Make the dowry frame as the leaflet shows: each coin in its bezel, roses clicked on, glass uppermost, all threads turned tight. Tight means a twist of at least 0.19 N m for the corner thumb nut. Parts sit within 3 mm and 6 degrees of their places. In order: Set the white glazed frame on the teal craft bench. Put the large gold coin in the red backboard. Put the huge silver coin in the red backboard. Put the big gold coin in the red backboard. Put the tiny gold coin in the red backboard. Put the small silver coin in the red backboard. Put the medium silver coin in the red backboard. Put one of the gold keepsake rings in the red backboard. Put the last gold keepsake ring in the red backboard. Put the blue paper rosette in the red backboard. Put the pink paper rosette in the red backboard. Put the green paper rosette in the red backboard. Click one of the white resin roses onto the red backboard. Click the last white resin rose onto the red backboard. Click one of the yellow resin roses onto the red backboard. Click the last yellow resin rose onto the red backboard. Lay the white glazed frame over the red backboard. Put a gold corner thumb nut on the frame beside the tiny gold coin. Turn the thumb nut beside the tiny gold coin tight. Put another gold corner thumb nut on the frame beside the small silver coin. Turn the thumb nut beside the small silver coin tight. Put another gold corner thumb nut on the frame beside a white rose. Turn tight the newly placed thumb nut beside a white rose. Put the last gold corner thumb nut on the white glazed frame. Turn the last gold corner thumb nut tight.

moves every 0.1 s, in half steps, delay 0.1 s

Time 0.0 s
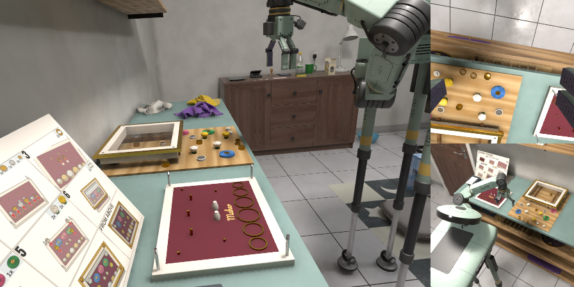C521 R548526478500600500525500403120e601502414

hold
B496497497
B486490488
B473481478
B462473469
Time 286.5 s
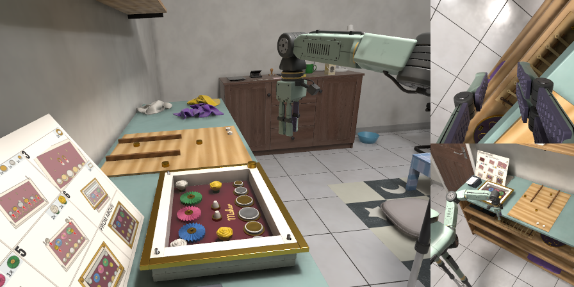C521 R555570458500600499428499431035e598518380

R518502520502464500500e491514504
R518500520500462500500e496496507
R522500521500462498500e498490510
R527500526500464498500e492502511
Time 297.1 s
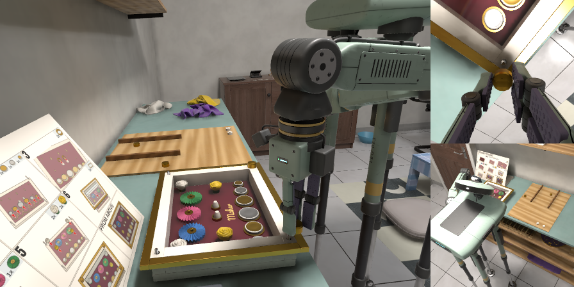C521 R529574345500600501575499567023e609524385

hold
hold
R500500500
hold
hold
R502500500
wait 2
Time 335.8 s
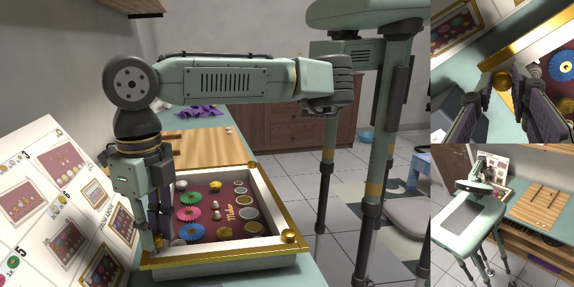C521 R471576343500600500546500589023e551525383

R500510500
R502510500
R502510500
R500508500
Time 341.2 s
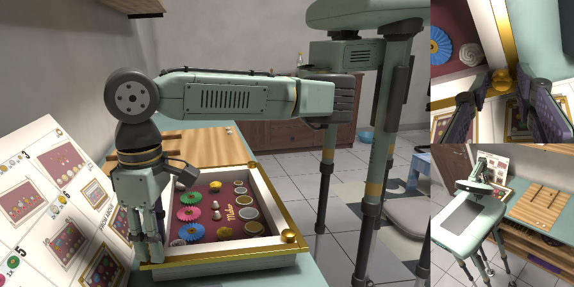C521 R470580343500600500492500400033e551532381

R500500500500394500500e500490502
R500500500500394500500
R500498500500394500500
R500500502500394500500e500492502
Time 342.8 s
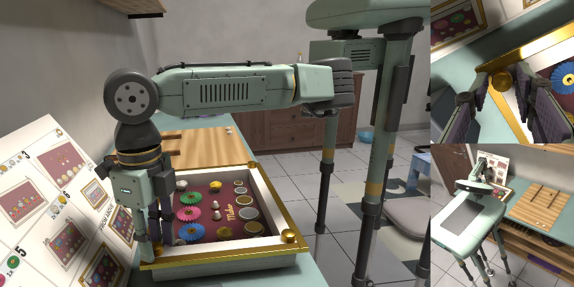C521 R470580343500600500536500593033e551526382

hold
R500500500
hold
hold
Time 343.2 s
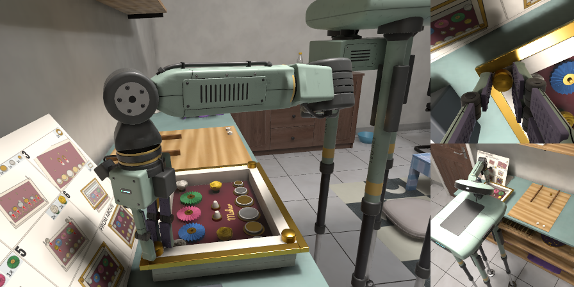C521 R470580343500600500536500593024e551526382

hold
hold
hold
R500500500500544500500
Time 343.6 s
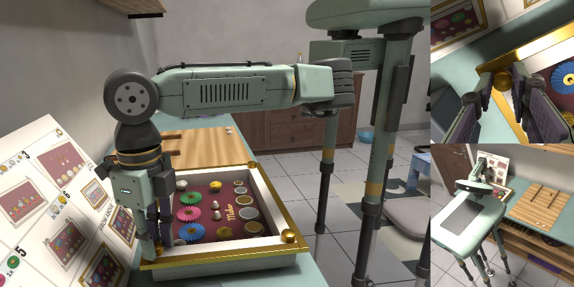C521 R470580343500600500536500593023e551526382

R500500500500588500500
R500500500500604500500e500506498
R500500500500604500500
R500500500500608500500
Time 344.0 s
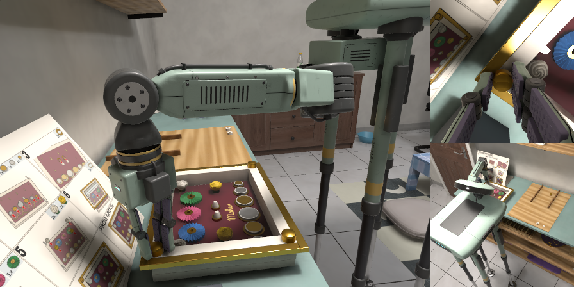C521 R470580343500600500577500564023e551528382

R500500500500606500500e500506498
R500500500500608500500
R500500500500606500500e498502500
R500500500500606500500
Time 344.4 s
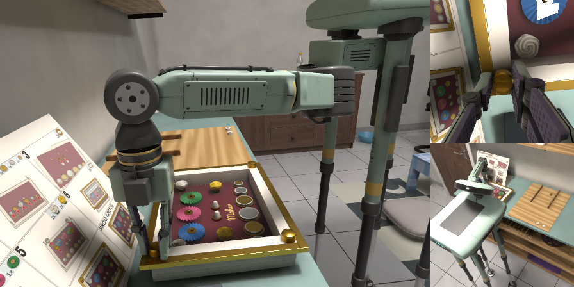C521 R470580343500600500599500489023e551530381

R500500500500604500500
R500500500500604500500e498506498
R500500500500604500500
R500500500500604500500
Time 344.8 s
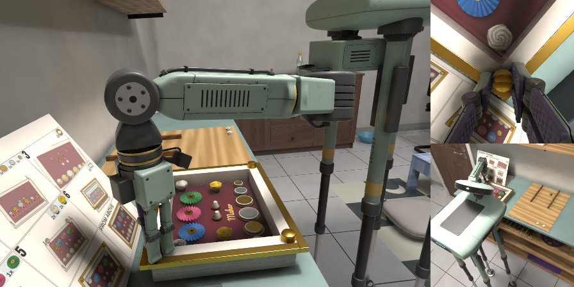C521 R470580343500600500562500421023e551531381

R500500498500608500500e498502500
R500500500500608500500
R498500500500606500500
R498500500500604500500e498504500
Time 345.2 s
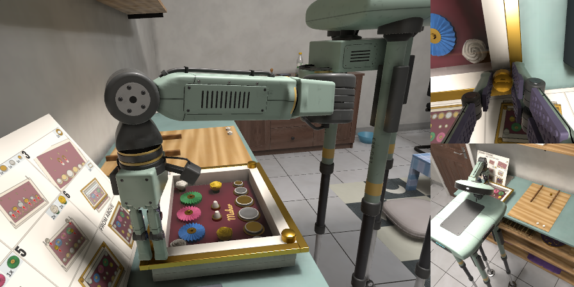C521 R470580343500600500487500401023e551532381

R498500500500606500500
R498500500500606500500
R498500500500606500500e500500502
R498500500500604502500
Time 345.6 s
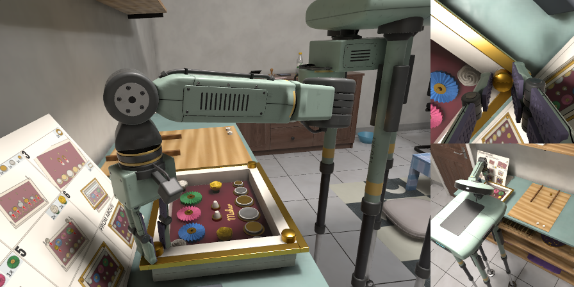C521 R471580343501600500420501440023e551534380

R498500500500606500500
R498500500500604500500e500500500
R498500500502608502500
R498500500502604502500
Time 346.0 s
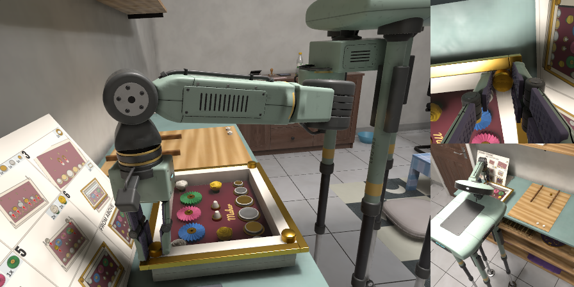C521 R471580343501600500401501514023e551534380

R498500500502598500510e500506500
R498500500500564502500
R500500500500524502500
hold
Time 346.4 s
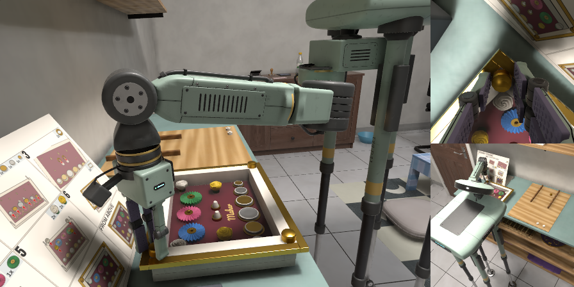C521 R470580343500600500430500571031e551535380

R500500500500492500500
R500500500500456500500
R500500502500416500500e500494502
R500500502500400500500
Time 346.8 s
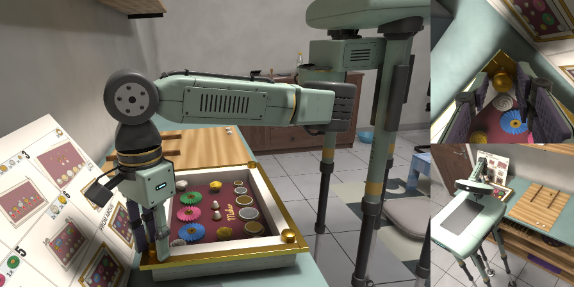C521 R470580343500600500421500562033e551535380

R500498500500396500500
R500500500500394500500e500492502
R500502500500396500500
R500500500500394500500
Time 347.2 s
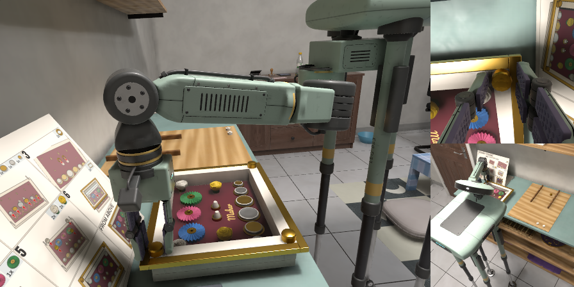C521 R470580343500600500400500490033e551534380

R500500500500392500500e500496500
R500500500500394500500
R500498500500394500500e502492502
R500500500500394500500
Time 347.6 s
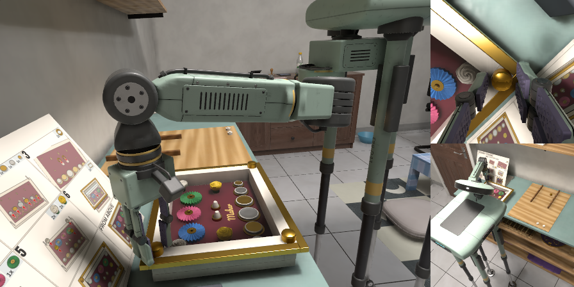C521 R470580343500600500437500422033e551533381

R500500500500392500500e502492502
R500500500500394500500
R500498498500396500500
R500500500500394500500e502490502
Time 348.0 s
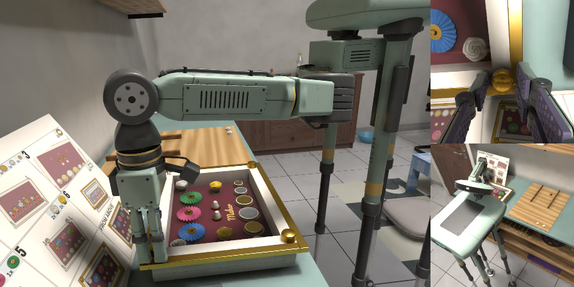C521 R470580343500600500512500401033e551532381

R500500500500394500500
R500498500500394500500
R500500500500396500500e502492502
R500500500500396500500
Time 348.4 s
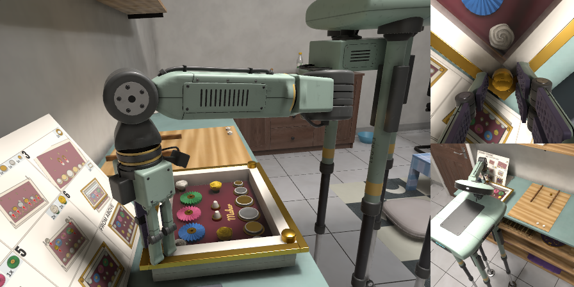C521 R470580343500600500573500432033e551531381

R502498500500394500500
R500500500500392500500e502494502
R500502500500394500500
R500500500500394500500
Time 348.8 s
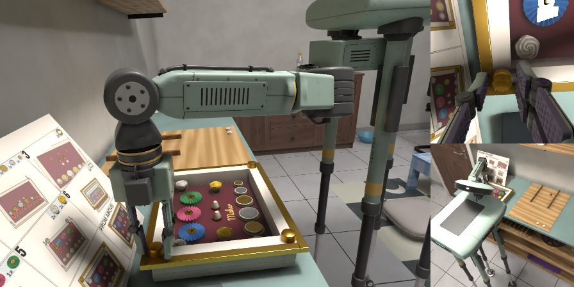C521 R470580343500600500599500513033e551529381

R500500500500396500500e502490502
R500500500500392500500
R500498500500400500500
R500500500500438500500e500492502
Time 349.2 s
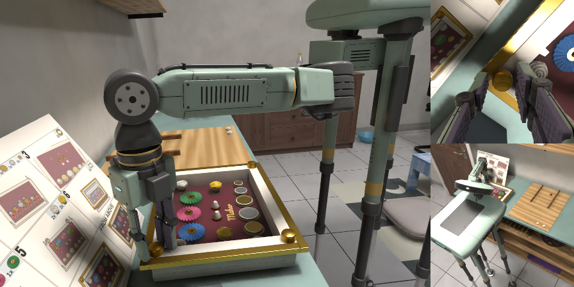C521 R470580343500600500560500580033e551527382

R500500500500478500500
hold
R500500500500500500467
hold
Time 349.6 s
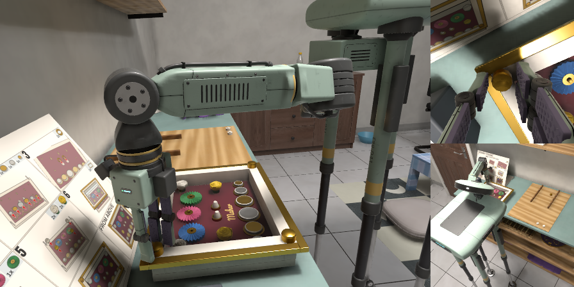C521 R470580343500600500536500593033e551526382

hold
hold
hold
hold
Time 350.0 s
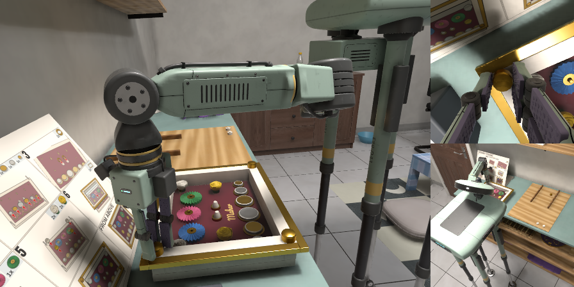C521 R470580343500600500536500593023e551526382

hold
hold
R500500500500544500500
R500500500500588500500
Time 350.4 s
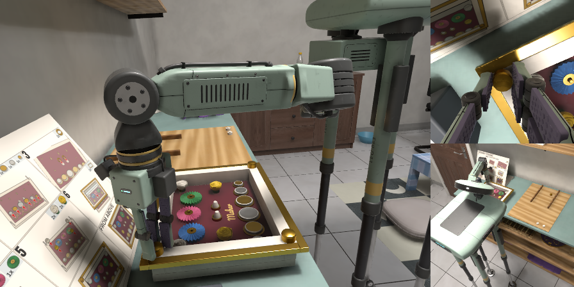C521 R470580343500600500536500593023e551526382

R500500500500604500500e500508498
R500500500500606500500
R500500500500606500500e500502500
R500500500500606500500
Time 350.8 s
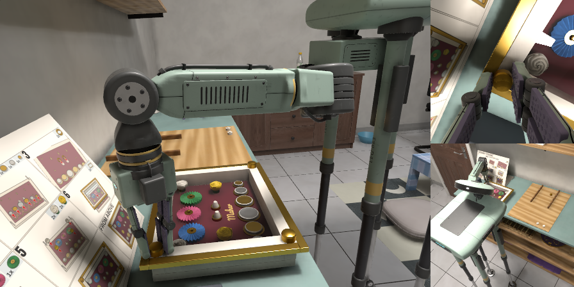C521 R470580343500600500588500547023e551529382

R500500500500606500500
R500500500500604500500e500508498
R500500500500606500500
R500500500500606500500e498506498
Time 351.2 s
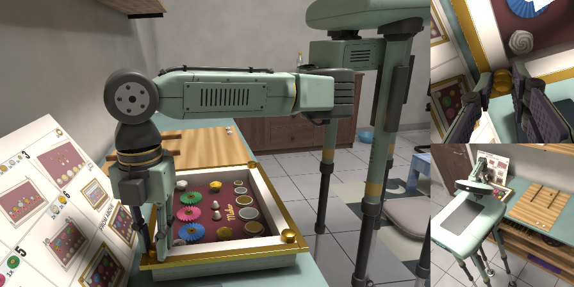C521 R470580343500600500595500470023e551530381

R500500498500606500500
R500500498500604500500e498502500
R500500498500604500500
R498500500500606500500
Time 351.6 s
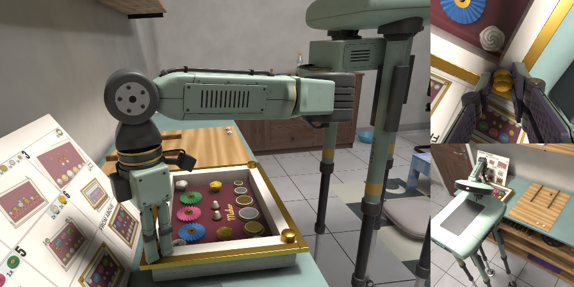C521 R470580343500600500546500411023e551531381

R498500500500606500500e498504500
R498500500500606500500
R498500500500604500500
R498500500500606500500e498502500
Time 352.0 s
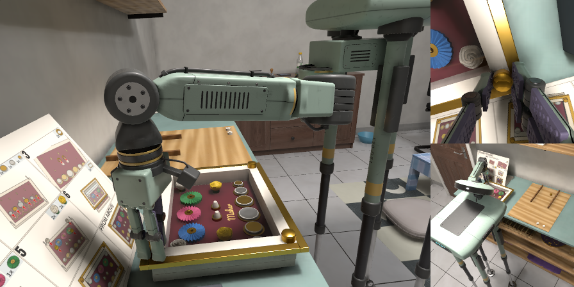C521 R471580343500600500468500405023e551533381

R498500500500606500500
R498500500502606500500
R498500500502606500500e498500502
R498500500500606500500
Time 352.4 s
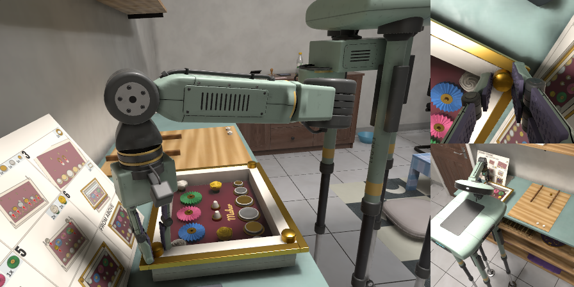C521 R471580343500600500410500456023e551534380

R498500500500604500500
R498500500500606500500e500506500
R498500502500606502500
R498500502500598502510e502500498
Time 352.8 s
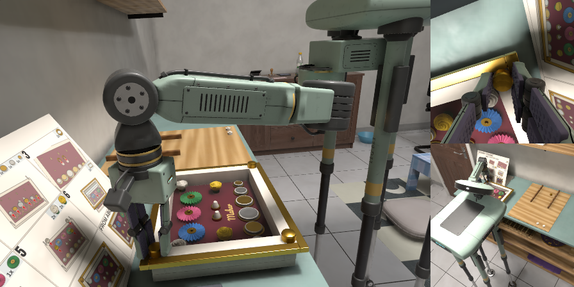C521 R470580343501600500406501533023e551535380

R500500502500564500500
hold
hold
R500500498502492500500
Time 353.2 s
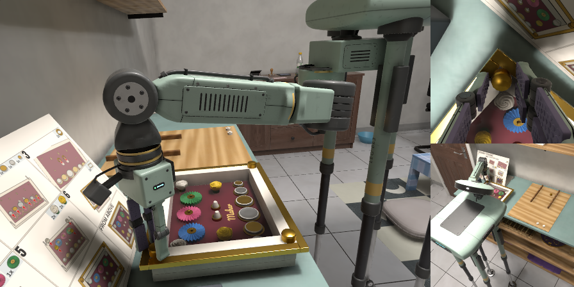C521 R470580343501600500431501573033e551535380

R500500498500456500500
R500500500500416500500e502496500
R500500500500398500500
R500500500500396500500
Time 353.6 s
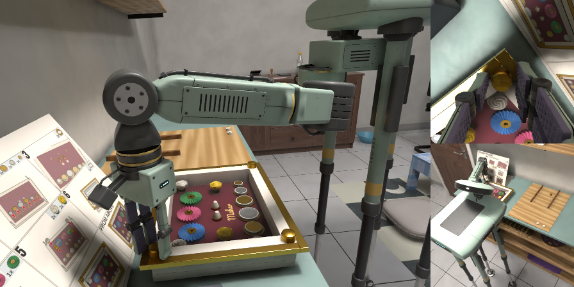C521 R470580343501600500416500555033e551535380

R500502500500394500500e502496500
R500500500500394500500
R500498500500396500500e502492502
R500500500500396500500
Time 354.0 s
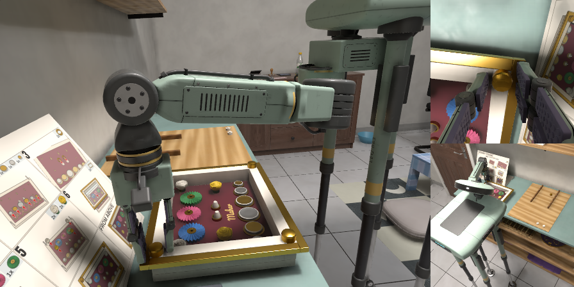C521 R470580343500600500405500470033e551534380

R500500500500396500500
R500500500500394500500e502496500
R500500500500396500500
R500500500500394500500e500490502
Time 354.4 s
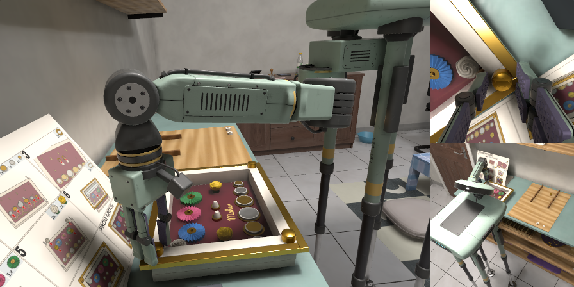C521 R470580343500600500454500411033e551533380

R500500500500392500500
R500498500500396500500
R500500500500394500500e500496500
R500502500500396500500
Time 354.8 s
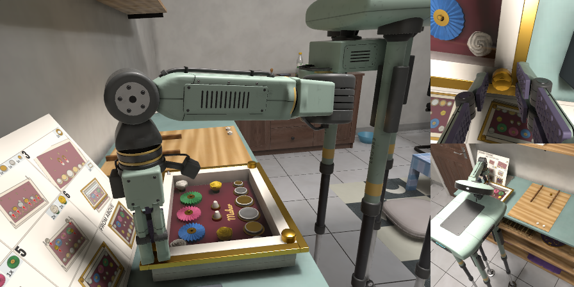C521 R470580343500600500532500405033e551532381

R500500500500396500500e500490502
R500500500500396500500
R500500500500394500500e500492502
R500500502500394500500
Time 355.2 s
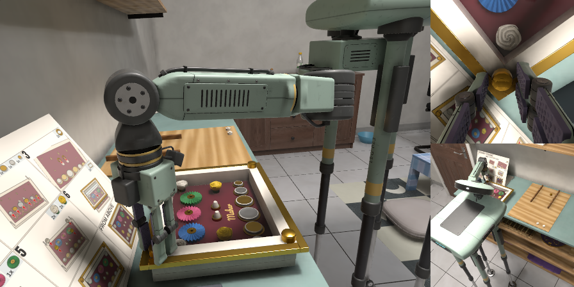C521 R470580343500600500590500456033e551531381

R500498500500394500500e500492502
R500500500500396500500
R500500500500394500500e500492502
R500500500500394500500
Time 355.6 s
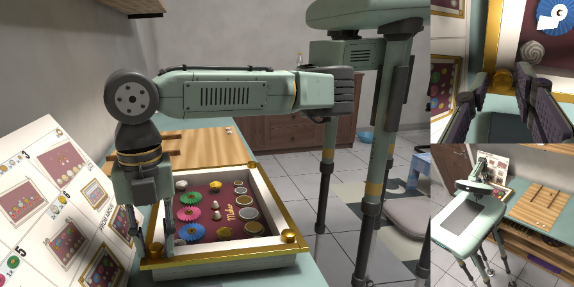C521 R470580343500600500595500532033e551529381

R500500500500392500500e499488504
R500500500500402500500
R500498500500438500500
hold
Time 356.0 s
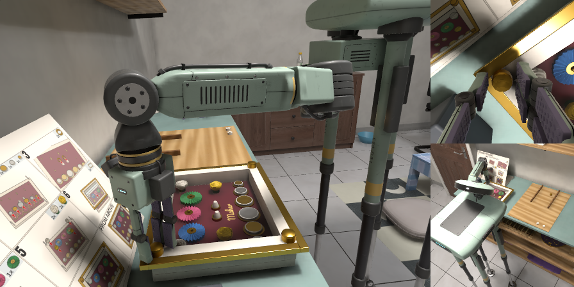C521 R470580343500600500545500589033e551527382

hold
R500502500500500500467
hold
hold
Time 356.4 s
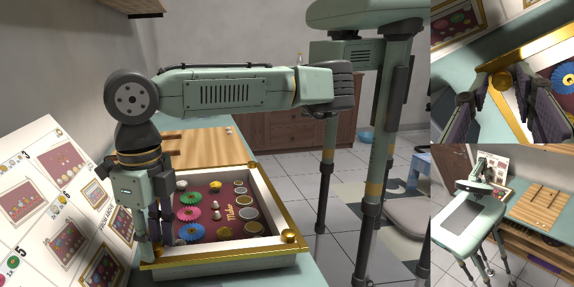C521 R470580343500600500536500593031e551527382

hold
hold
hold
hold
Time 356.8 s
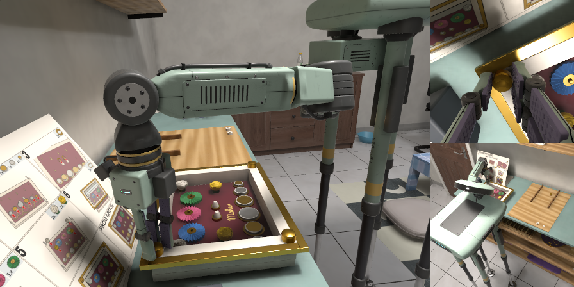C521 R470580343500600500536500593023e551527382

hold
R500500500500546500500
R500500500500590500500e502504498
R500500500500608500500
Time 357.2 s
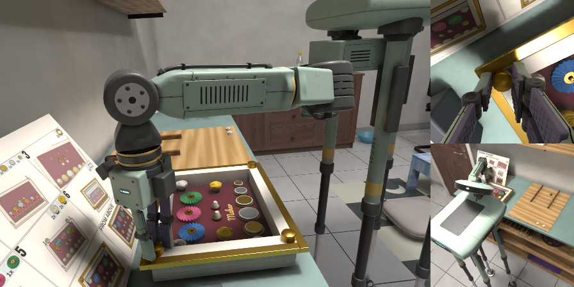C521 R470580343500600500548500588023e551528382

R500500500500608500500
R500500500500608500500e500508498
R500500500500608500500
R500500498500606500500e500504500
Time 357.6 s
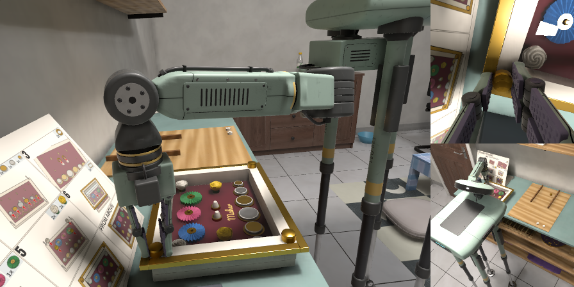C521 R470580343500600500597500526023e551529381

R500500498500608500500
R500500498500608500500e498506498
R498500500500610500500
R498500500500608500500e498504500
